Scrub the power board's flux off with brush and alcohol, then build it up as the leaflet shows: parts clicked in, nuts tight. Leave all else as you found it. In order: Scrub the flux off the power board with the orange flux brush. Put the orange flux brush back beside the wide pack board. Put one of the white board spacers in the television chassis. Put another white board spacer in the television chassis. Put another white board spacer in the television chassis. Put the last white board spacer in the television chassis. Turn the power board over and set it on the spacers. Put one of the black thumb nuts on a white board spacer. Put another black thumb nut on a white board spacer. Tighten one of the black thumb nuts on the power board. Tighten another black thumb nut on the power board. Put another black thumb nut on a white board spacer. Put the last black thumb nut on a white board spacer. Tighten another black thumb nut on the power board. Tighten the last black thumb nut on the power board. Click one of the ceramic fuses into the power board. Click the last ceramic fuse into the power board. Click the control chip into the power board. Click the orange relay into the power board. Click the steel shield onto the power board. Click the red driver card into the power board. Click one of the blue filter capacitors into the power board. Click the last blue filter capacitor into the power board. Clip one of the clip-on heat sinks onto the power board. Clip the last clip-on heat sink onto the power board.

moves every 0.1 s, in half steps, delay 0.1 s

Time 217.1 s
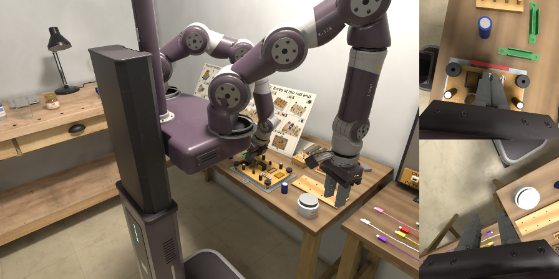C528 R582632402500600501467499594033e573506403 L535662506475591534580500560005e524545489

L496486501
L496486501
L498490500
hold
L498502500
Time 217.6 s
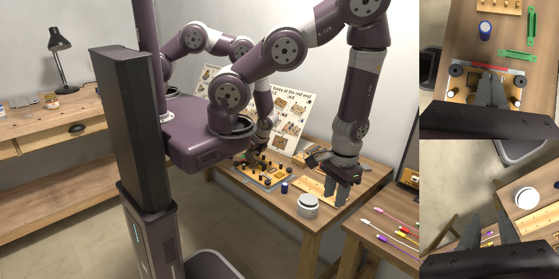C528 R582632402500600501467499594033e573506403 L534660506475591534580500560005e524543489

L498508500
L498510500
L498510502
L498510502
L498510500
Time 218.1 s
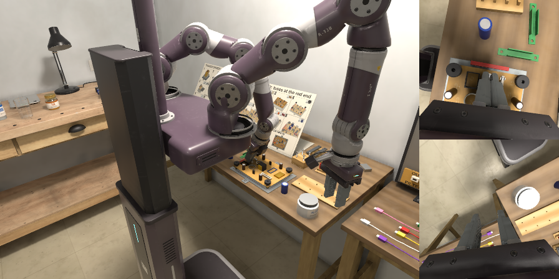C528 R582632402500600501466499594033e573506403 L535662506474590534580500560005e524545489

L498514500498500498500
L496520499
L498500500498500500500
hold
hold
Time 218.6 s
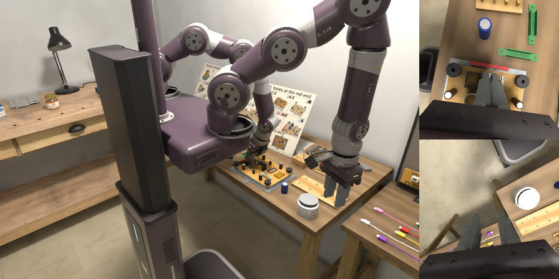C528 R582632402500600501466499594033e573506403 L535662506474590535580500560005e524546489

hold
hold
hold
L498494500498500498500
L498490500
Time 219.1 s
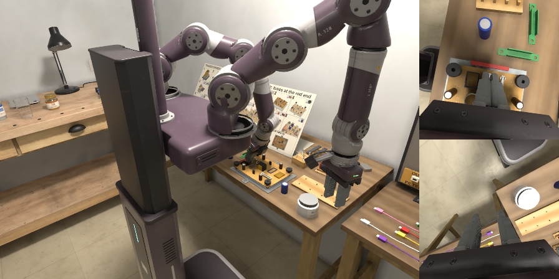C528 R582632402500600501467499594033e573506403 L535662506475591534580500560005e524545489

L496486501
L496488501
L498492500
L498496500
hold
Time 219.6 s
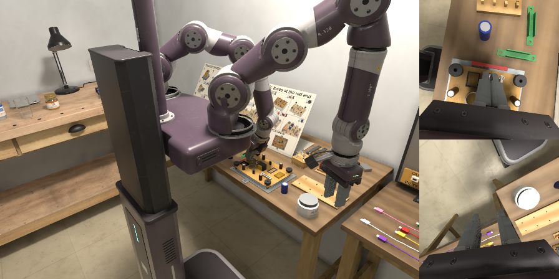C528 R582632402500600501466499594033e573506403 L535659506475591534580500560005e524543489

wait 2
L498500500
L500500500
L500504500
L498508500
L498510500
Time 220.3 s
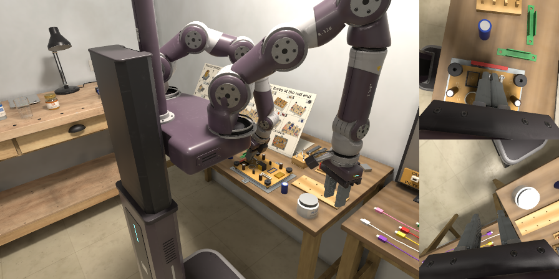C528 R582632402500600501467499594033e573506403 L535661506475591534580500560005e524544489

L498510500
L498510500
L498510502
L498512502
L498516502
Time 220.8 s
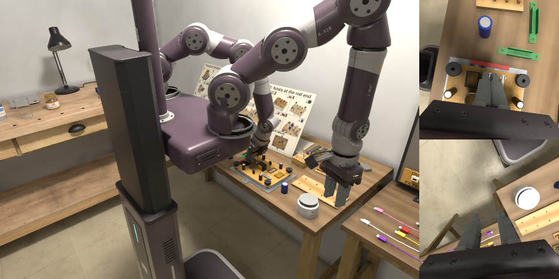C528 R581632402500600501467499594033e573506403 L535662506475590535580500560005e525546489

L498520502
L500500502498500500500
L498500502
hold
hold
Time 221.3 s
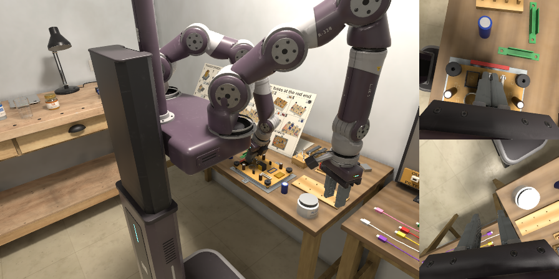C528 R582632402500600501467499594033e573506403 L535662506474590534580500560005e525546489

hold
hold
L498494502498500498500
L498488502
L498484502
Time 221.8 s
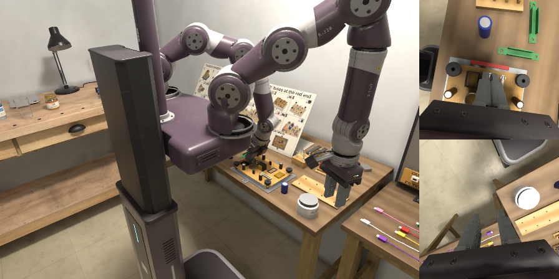C528 R582632402500600501466499594033e573506403 L535661506475591534580500560005e524545489

L498486500
L498490500
hold
hold
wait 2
L496500501
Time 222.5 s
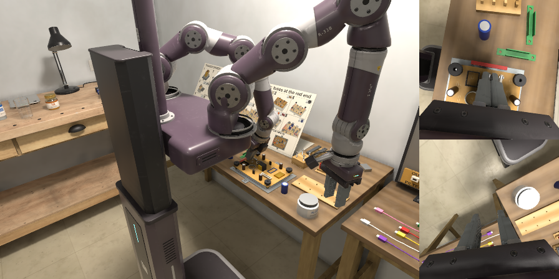C528 R582632402500600501466499594033e573506403 L535660506475591534580500560005e524543489

L496502501500500502500
L496506499
L498510500
L498510500500500498500
L498510502
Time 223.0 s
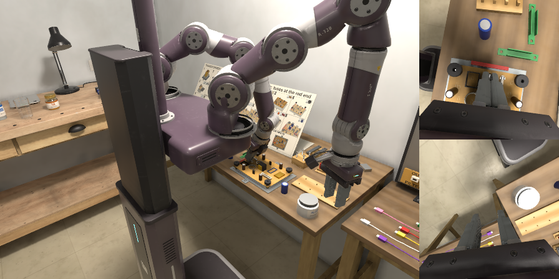C528 R582632402500600501466499594033e573506403 L535662506474591534580500560005e524545489

L498510502
L496512499
L496516499
L496520501
L496524501
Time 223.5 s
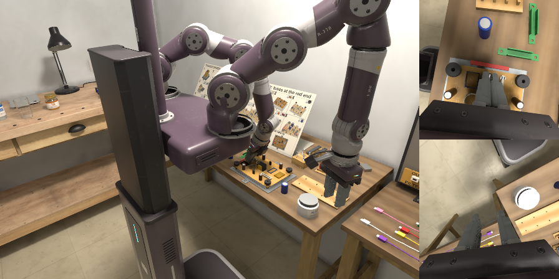C528 R581632402500600501466499594033e573506403 L535662506474590535580500560005e525546489

L498500502498500500500
hold
hold
hold
hold
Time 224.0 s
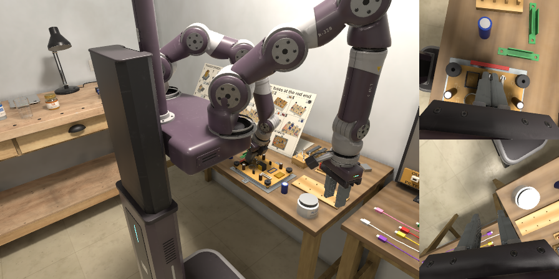C528 R582632402500600501467499594033e573506403 L535662506474590535580500560005e525546489

hold
L498494500
L498490500498500498500
L498484500
L496484501500500500500
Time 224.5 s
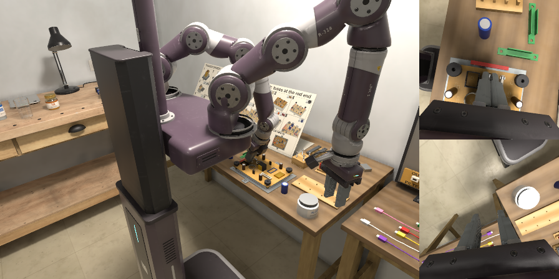C528 R582632402500600501466499594033e573506403 L535661506475591534580500560005e524544489

hold
hold
hold
L500498500
L500498498
L501500496
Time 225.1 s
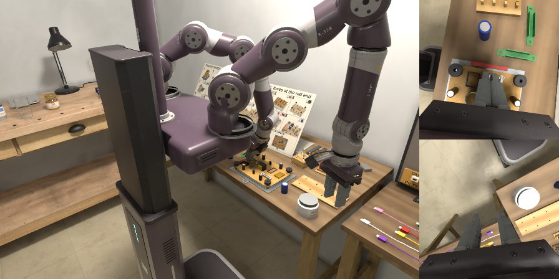C528 R582632402500600501466499594033e573506403 L535660506475591534580500560005e524543489

L500506498
L498510500
L498510502
L498510502
L498510500
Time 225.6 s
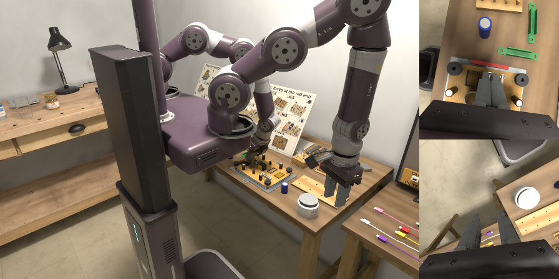C528 R582632402500600501466499594033e573506403 L535662506474590534580500560005e525545489

L498512500
L498518500
L498522500
L498522500
L500500500
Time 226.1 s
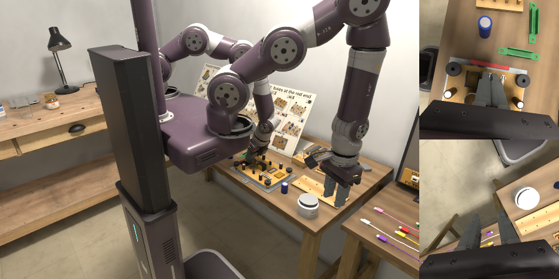C528 R581632402500600501466499594033e574506403 L535663506474590536580500560005e525547488

hold
hold
hold
hold
hold
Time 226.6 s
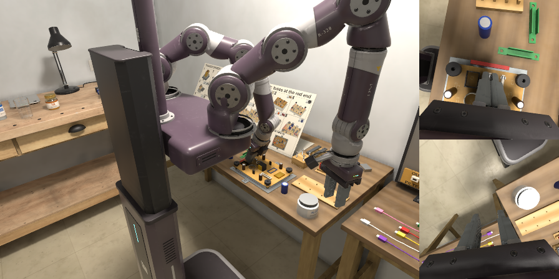C528 R581632402500600501467499594033e573506403 L535662506474590535580500560005e525546489

L500494498
L500488498
L500484498
L498484500
L496490501
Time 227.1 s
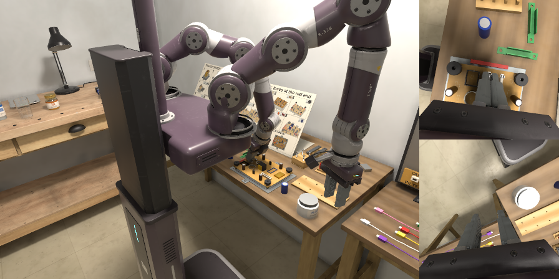C528 R582632402500600501467499594033e573506403 L535660505475591534580500560005e524544489

hold
hold
hold
L496500501
L495500503
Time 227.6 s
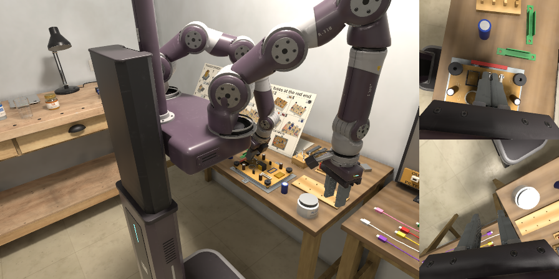C528 R582632402500600501466499594033e573506403 L535660506475591534580500560005e524543489

L495502503
L495506503
L496510501
L498510500
L498510500
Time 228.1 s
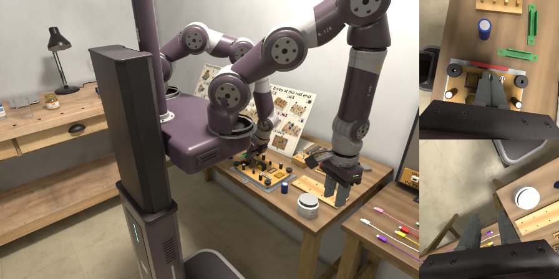C528 R582632402500600501466499594033e573506403 L535662506474590534580500560005e524545489

L496510501
L498514502
L498518502
L498522502
L498526502
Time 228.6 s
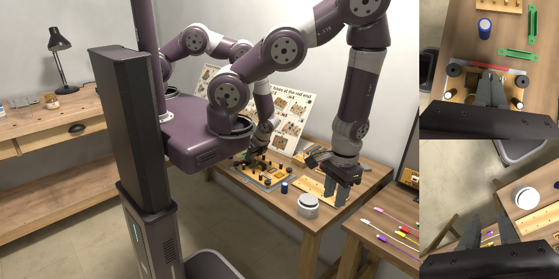C528 R581632401500600501466499594033e573506403 L535662506474589536580500560005e525546489

L498500502496500497500
hold
hold
hold
hold
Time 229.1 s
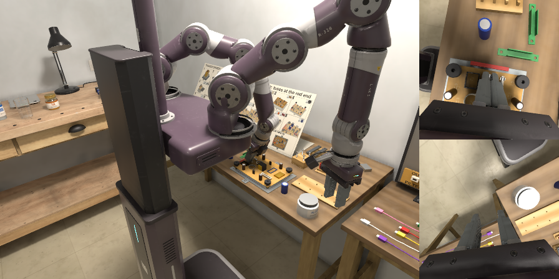C528 R582632402500600501467499594033e573506403 L534662506474590535580500560005e524546489

hold
L498496500498500498500
L498490500
L498486502
L496488501
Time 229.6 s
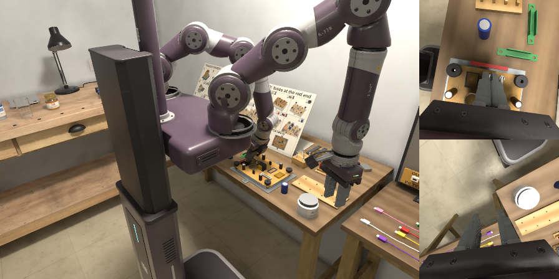C528 R582632402500600501466499594033e573506403 L535661506475591534580499560005e524544489

L498492500
L498496500500500502500
hold
hold
hold
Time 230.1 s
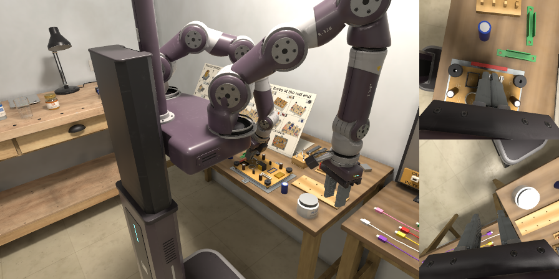C528 R582632402500600501466499594033e573506403 L535660506474591534580500560005e524543489

hold
L498500498
L498504498
L498508500
L498510500
L498510500
L498510502
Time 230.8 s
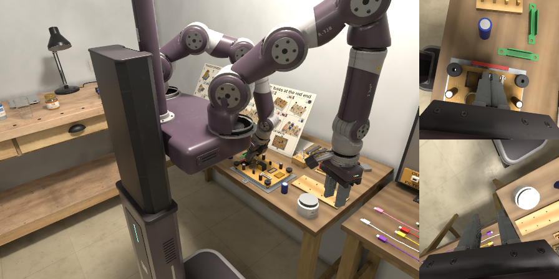C528 R582632402500600501466499594033e573506403 L535662506474591534580500560005e524545489

L498510502
L498512502
L498518502
L496522501
L500500502500500500500
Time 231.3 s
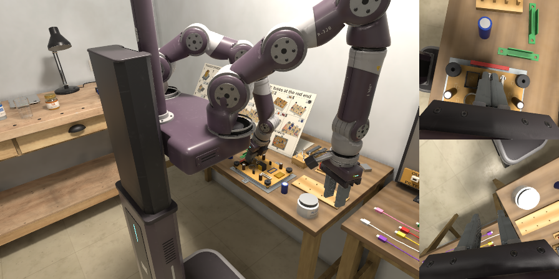C528 R581632401500600501466499594033e573506403 L535662506474590535580500560005e525547489

L498500502498500500500
hold
L498500502498500498500
hold
hold
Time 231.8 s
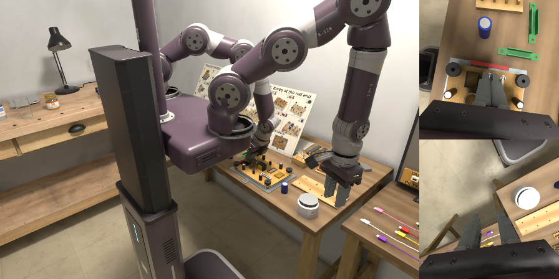C528 R582632402500600501467499594033e573506403 L535662506474590534580500560005e525546489

hold
L498496500
L498490502
L498484502
L498484500
L496492499
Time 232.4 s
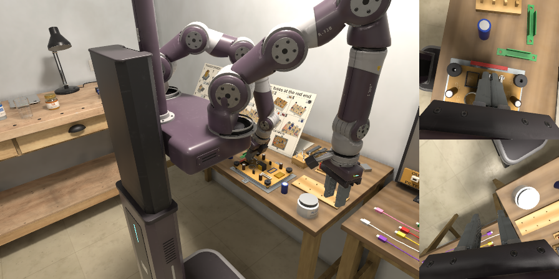C528 R582632402500600501466499594033e573506403 L535660506474590534580500560005e524544489

hold
hold
hold
L498498500498500498500
hold
L498504500
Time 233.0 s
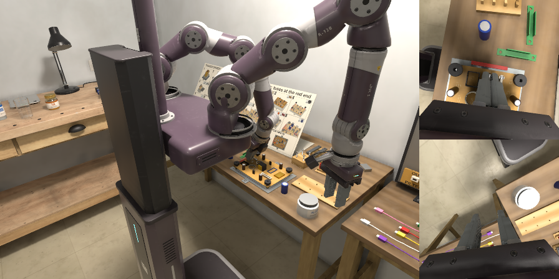C528 R582632402500600501466499594033e573506403 L535660506475591534580500560005e524543489

L498510500
L498510500
L498510502
L496510501
L498510500
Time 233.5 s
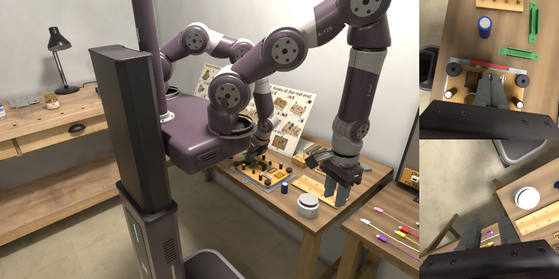C528 R582632402500600501466499594033e573506403 L535662506475591534580500560005e524546489

L498512500
L498518500
L498522500
L500500502500500500500
L498500502496500497500
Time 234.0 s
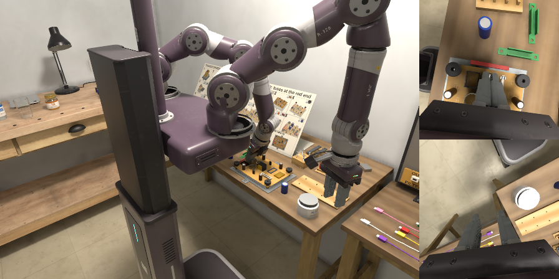C528 R581632402500600501466499594033e573506403 L535662506474590535580499560005e525546489

hold
hold
hold
L498500502500500500500
hold
hold
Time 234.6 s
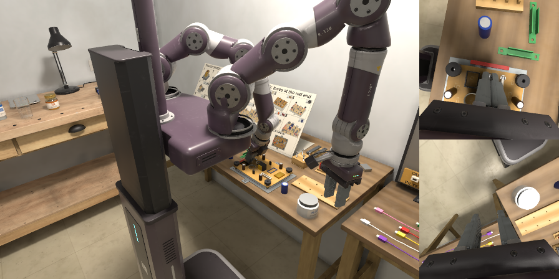C528 R582632402500600501467499594033e573506403 L535662506475591534580500560005e525546489

L498498502498500498510
L498498502498500498506
L496498501500500500496
L496484499498500498500
L498464498493500495500
L499464494476500484500
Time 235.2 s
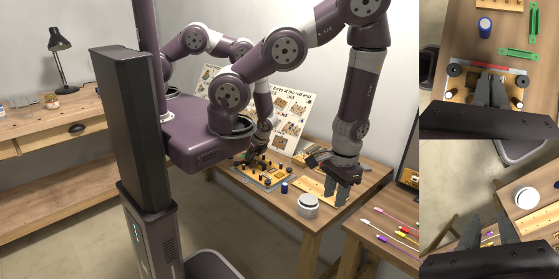C528 R582632402500600501466499594033e573506403 L535660506477592532580499560009e523541490

L496484487455500468491
L496498489453500465500
L501508494470500476500
L503516496482498487500e541502534
L498514498491498492500e541504521
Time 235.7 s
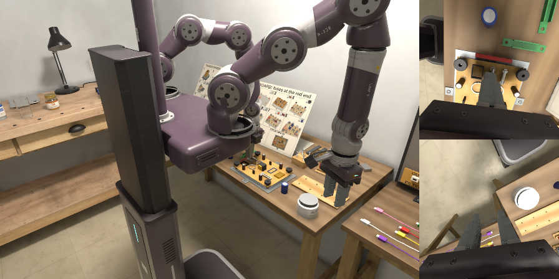C528 R581632402500600501466499594033e573506403 L535658504498600502580500560000e525532503

L494506501496500497500e518504511
L494500501
hold
hold
L498500500
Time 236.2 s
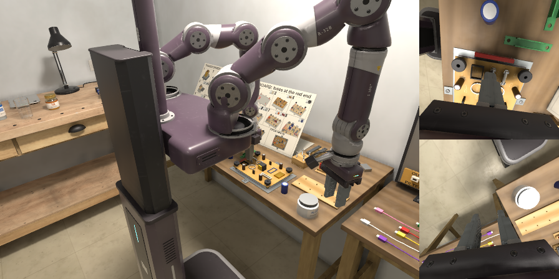C528 R582632402500600501467499594033e573506403 L535659504500600500580500560000e527533504

L498504502
L496504501
L496504501
L498504500
L498504500
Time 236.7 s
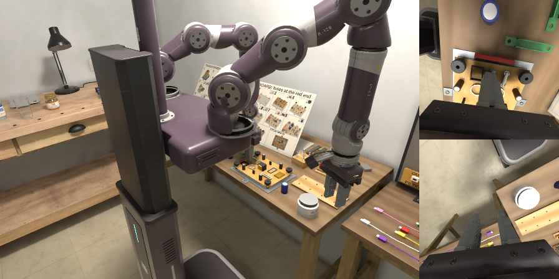C528 R582632402500600501466499594033e573506403 L535661504500600500580500560000e527534504

L498504500
L498504500
L498506502
L498508502
L496510499
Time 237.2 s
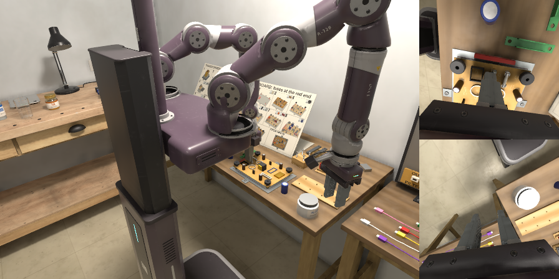C528 R582632402500600501467499594033e573506403 L535661504500600500580500560000e526535504

L496508499
L496510499
L496512499
hold
L500500502
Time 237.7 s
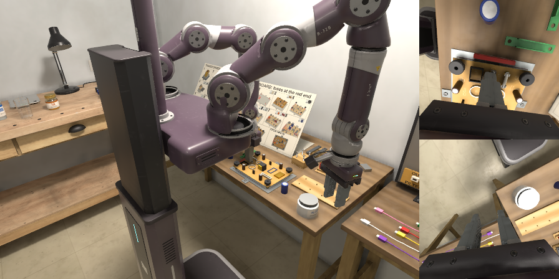C528 R581632402500600501466499594033e574506403 L535662504500600500580500560000e526536504

L498500500
hold
L494500499
hold
hold
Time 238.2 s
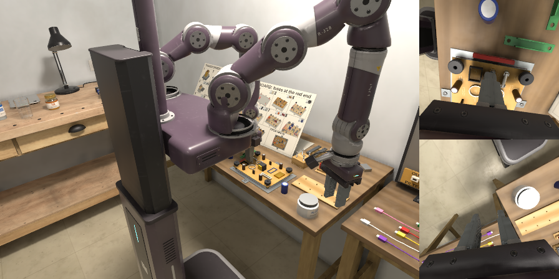C528 R582632402500600501466499594033e573506403 L535662504500600500580500560000e526535504

R510504522500488498500 L494500499
R527510545503476496500 L494496499
R536514559505468495500 L496480501
R539514566505464495500 L498460502
R542516572507460497503 L484448509500492500500
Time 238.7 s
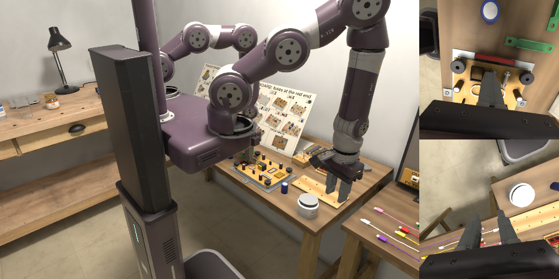C528 R588635412503600502449499586033e578509413 L535658504500600500580500560000e526531504

R547518579507456497500 L461442526500478500500
R552518584507454495500e510530557 L439450544500466500500e441452536
R554520587507454495500 L425468556502456500500
R554518587507456497500e497538550 L414478560500450502500e415482546
R558516585507460497500e494540546 L416480562500450502500e411484545
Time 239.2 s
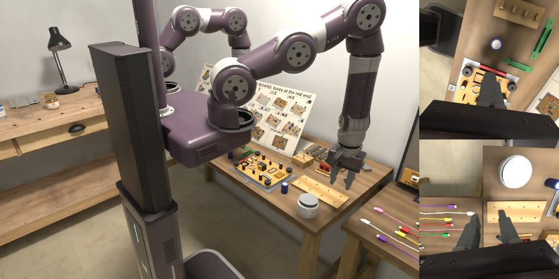C528 R604641437506599510416499555036e585517428 L519646516501600500556500583000e511519514

R558518583507462497500e492546543 L414484562500450502500e413486545
R558516583507462497500e497546540 L418480563500448500500e417484546
R558516585509462495500 L418480563500446500500e417482544
R556518587509464495500e500530520 L420480563500446502500e419484543
R548528575509470495500 L420480563500448502500e423484543
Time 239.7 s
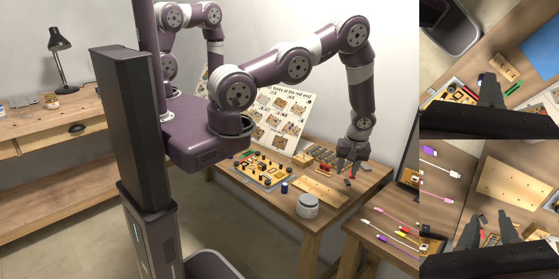C528 R618647458503598517403499525036e585530440 L498642532501600500514499599000e490515529

R535548555507478497500 L417480565500446502500e425484546
R521560532505486497500 L418482563500444502500e422486539
R510556514 L419480565500444500500e419486530
R504538503 L419480565500444500500e418488516
R500516498 L417478567500442500500
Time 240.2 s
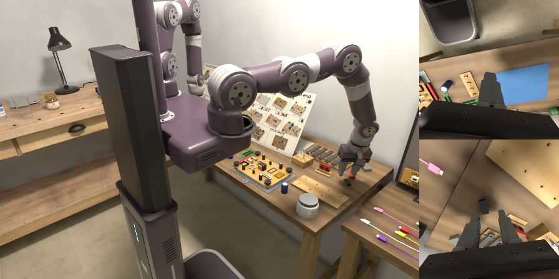C528 R624660469501598521400499510036e587547444 L476638549500600500464500593000e470511541

L417478565502442500500
L416482562502444502500
L425486558500450502500
L441488544500462502500
L461490528502476502500
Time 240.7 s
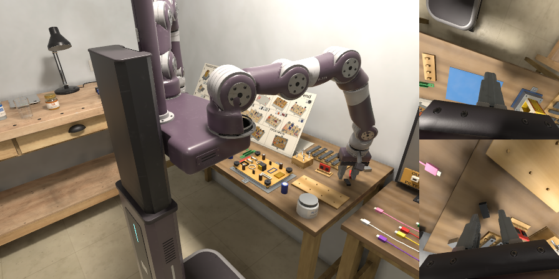C528 R624661469502598521401500510036e587547444 L456633566501600500423501564000e453510545

L481494513502488502500
hold
hold
hold
hold
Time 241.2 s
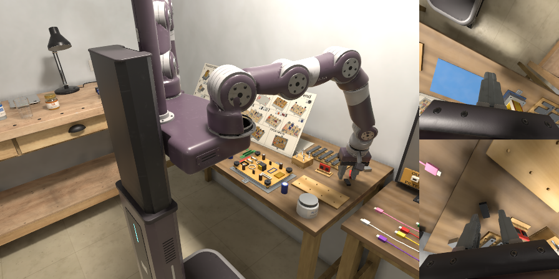C528 R624661469502598522401500510036e587547444 L453632568500600500418500557000e452510545

R507508505500498500491
R514518513500496500500
R509520508
R502518500
R500510498502500500500
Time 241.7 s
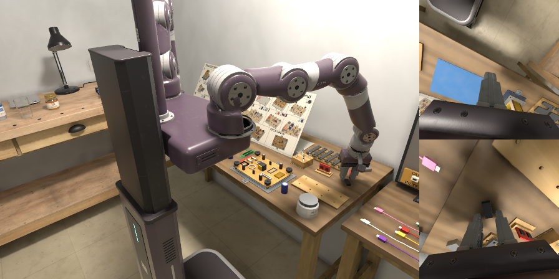C528 R626665471502598521400500508027e587553445 L453632568500600500418500557000e452510545

R498502498502500500473
hold
R498498500
hold
R500494500
R500472498
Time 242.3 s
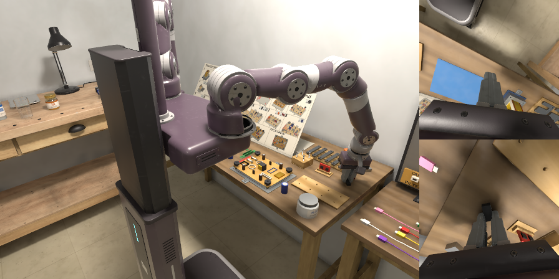C528 R626666471501598522400500508014e587554444 L453632568500600500418500558000e452510545

R496446499
R486424501500504500500
R470416507500510502500
R443438514500522502500
R415472522500534502500
